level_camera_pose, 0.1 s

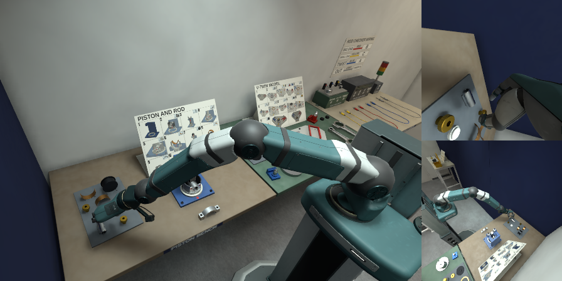R -295 761 516, -36 79 50, -81 -1 -58, 22, tips 15 21 124, 15 73 125, 6 43 74. Base. Camera 856, 6 61 79, 99 -10 0
R426690379464579550419499442022t500500500i500500500m500500500 B500500500

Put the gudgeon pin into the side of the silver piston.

R421697376467581548418500443023
